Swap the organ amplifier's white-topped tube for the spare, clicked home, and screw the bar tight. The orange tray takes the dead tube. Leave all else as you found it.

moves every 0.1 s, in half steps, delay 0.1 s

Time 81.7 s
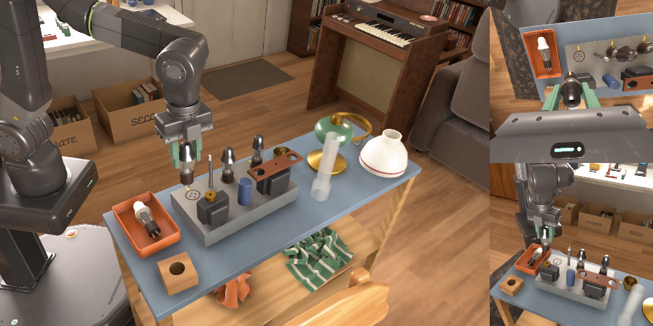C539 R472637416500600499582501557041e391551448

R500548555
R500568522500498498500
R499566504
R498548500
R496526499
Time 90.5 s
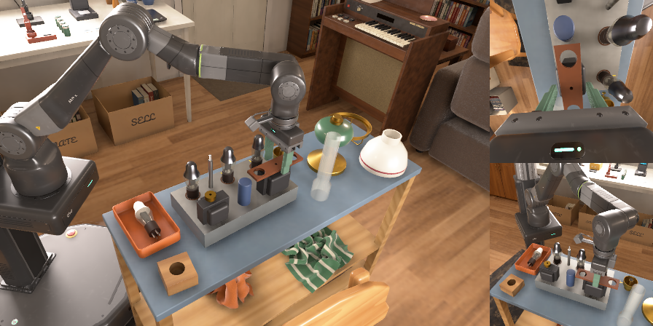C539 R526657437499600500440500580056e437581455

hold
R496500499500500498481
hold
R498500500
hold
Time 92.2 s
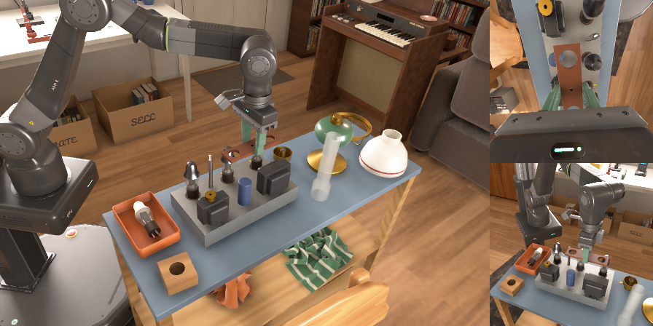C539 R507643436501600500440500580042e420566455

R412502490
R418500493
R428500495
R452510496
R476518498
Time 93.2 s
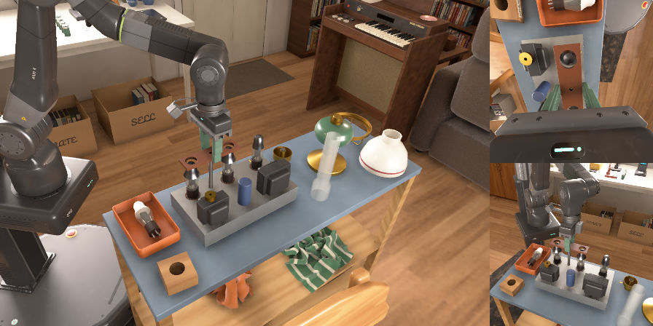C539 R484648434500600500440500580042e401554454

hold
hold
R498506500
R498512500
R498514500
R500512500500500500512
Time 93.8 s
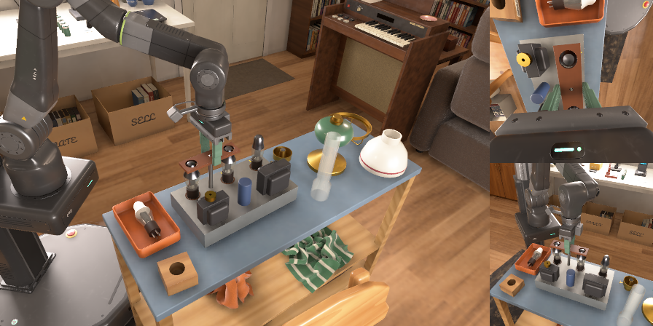C539 R484651434500600500440500580042e402555454

R500508500
hold
hold
hold
hold
R498474502
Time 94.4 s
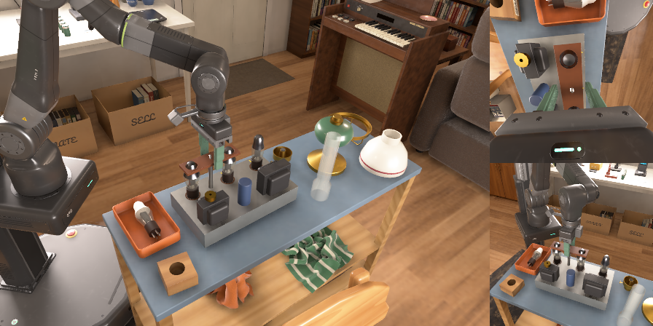C539 R484652434500600500440500580054e403555454

R498450500500498500492
R497446493500486500500
R499460486500472500500
R500476478500454500500
R501490470500440500500
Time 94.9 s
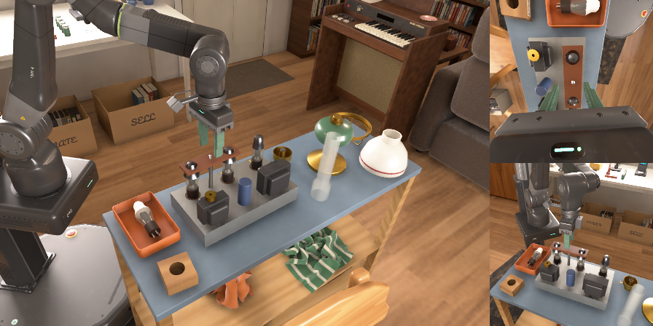C539 R484642432500600500432500573046e399554454

R500498467500432500500
R500500465500430500500
R502502466498428500500
R502502466498428498500
R500502465500428498500
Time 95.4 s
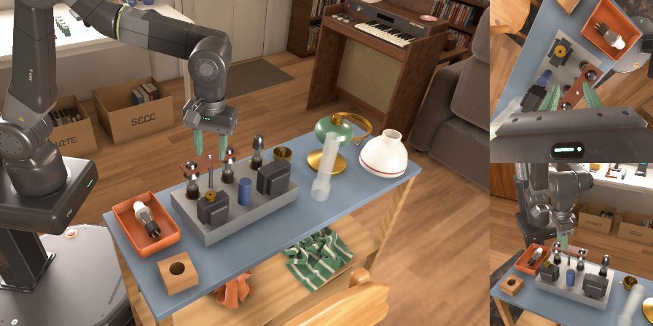C539 R485640423500600500402500517046e401555450

R500500465500428500500
R502500466500430500500
R502502468500430500500
R500506465500430500500
R500510467498432500500
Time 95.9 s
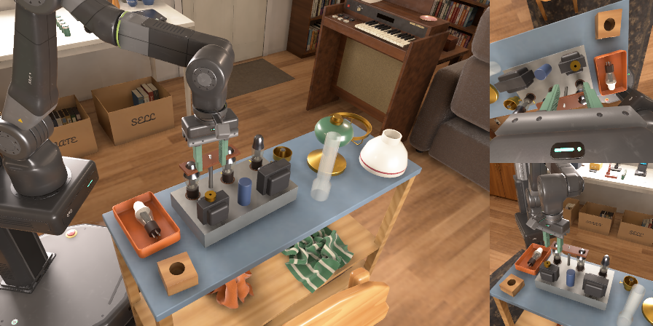C539 R486640414500600500413500451046e403556447

R501520474498444500500
R499530482500460500500
R500542490500478500500
R498544498500492498500
R498528502
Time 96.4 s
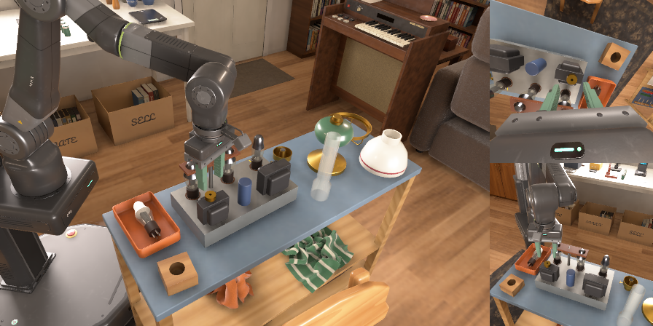C539 R486647407500600500443500418046e407558444

R496510501500500500500
hold
R500500500
R500502500500500500494
R498518500
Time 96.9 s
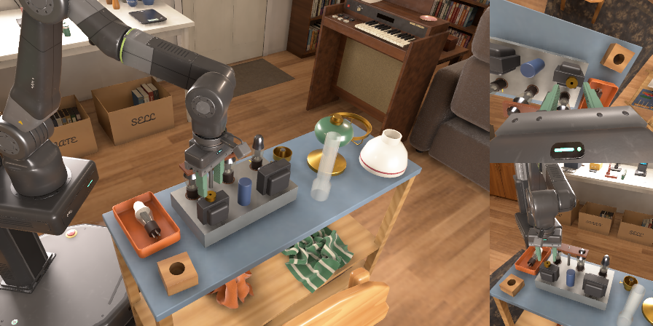C539 R486651407500600500444500417046e408559443

R498536502
R498542502
R498538502
R498522500
hold
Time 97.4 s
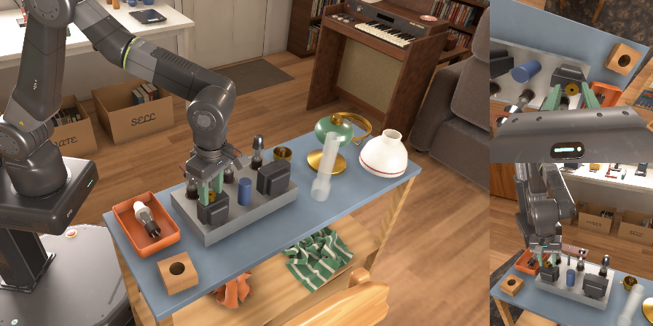C539 R486659407500600500444500417040e411561443

hold
R498500502498500500460
hold
hold
hold
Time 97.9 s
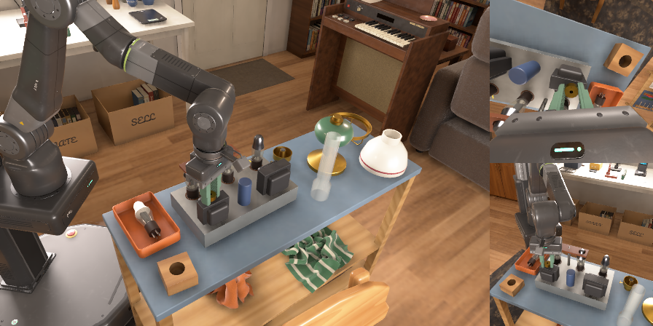C539 R486659407500600500444500417024e411561443

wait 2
R500476500
R500450500
R498432502
R496426509500498500500
R494442533500488500500
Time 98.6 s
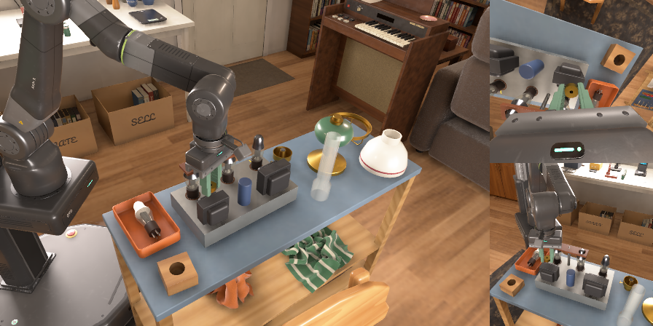C539 R486650407500600500444500417024e408559443

R493466562500478500500
R492486578500472500500
R490498581502472500500
R490502577502474500500
R492504568500476500500
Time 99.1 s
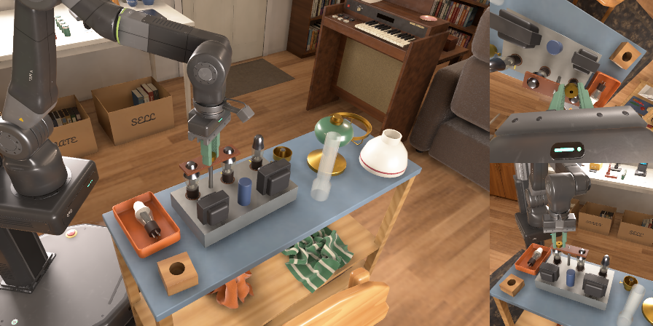C539 R485641423500600500462500408024e401555451

R494514544500484500500
R496524522502492500500
R499526508
R498522502
R498518500
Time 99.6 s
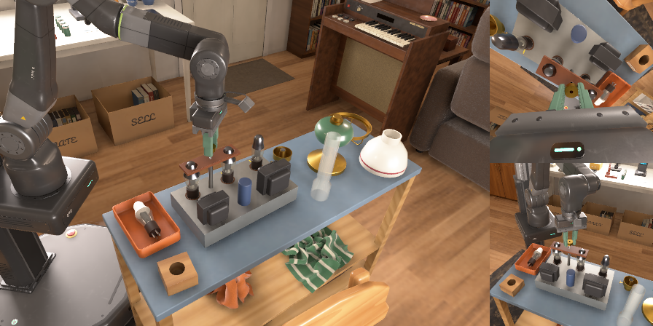C539 R484645434500600500474500403024e400554454

R498516500
R498512500
hold
hold
R500504500500544498500
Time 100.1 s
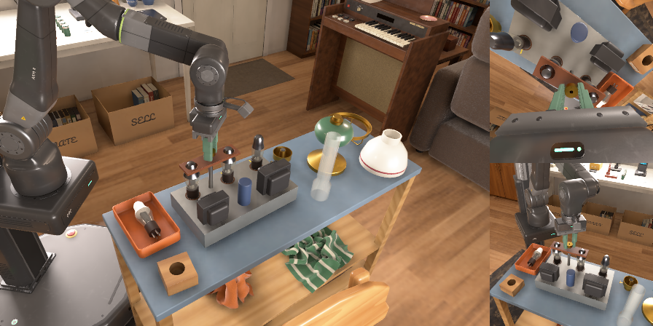C539 R484648434500600500474500403024e401555454

R500504500500586498500
R500504500500600500500
R500504500500602500500
R500504500500604500500
R500504500500604500500
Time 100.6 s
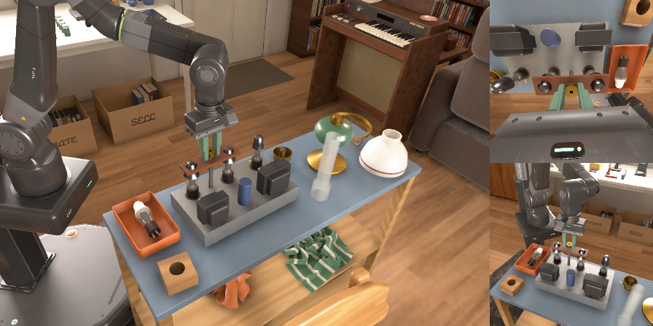C539 R484648434500600500418500443024e401554454

R500504500500604500500
R500504500500602500500
R500504500500602500500
R500504502500604500500
R500504502500604500500
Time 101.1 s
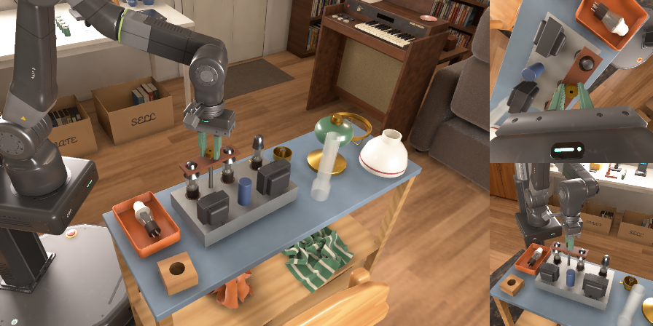C539 R483648434500600500407500537024e401554454

R500504500500602500500
R500504500500602500500
R502504500500604500500
R502504500500604500500
R502504500500602500500
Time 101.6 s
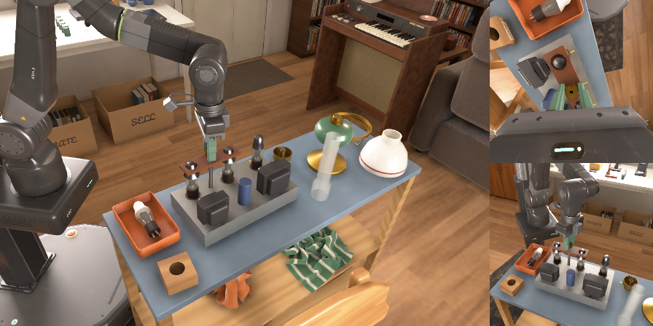C539 R483648434500600500479500598024e401554454

R502504500500602500500
R502504500500604500500
R502504500500604500500
R502504500500602500500
R502504500500602500500
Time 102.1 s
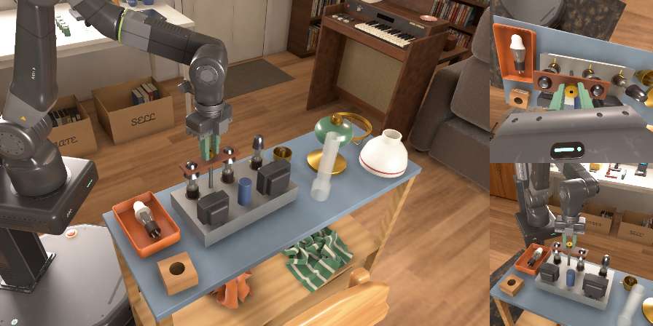C539 R483648434500600500569500572024e401554454

R502504500500604500500
R500504500500604500500
R500504500500602500500
R500504500500602500500
R500504500500604498500
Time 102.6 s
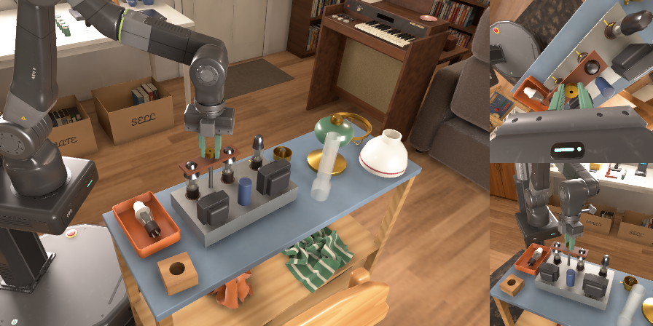C539 R484648434500600500599500483024e401554454

R500504500500604498500
R500504500500604500500
R500504500500602500500
R500504500500596500500
R500504500500560500500
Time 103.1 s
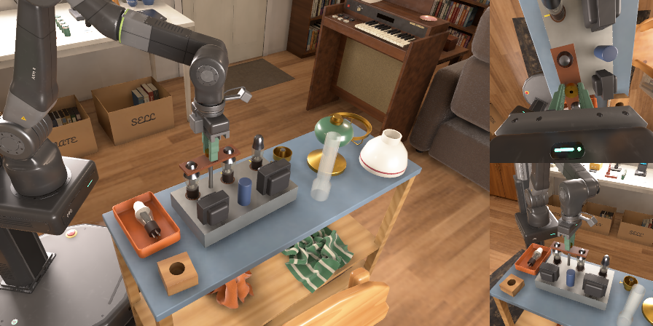C539 R484648434500600500541500409024e401554454

hold
R500504500500504500500
hold
hold
R498502500
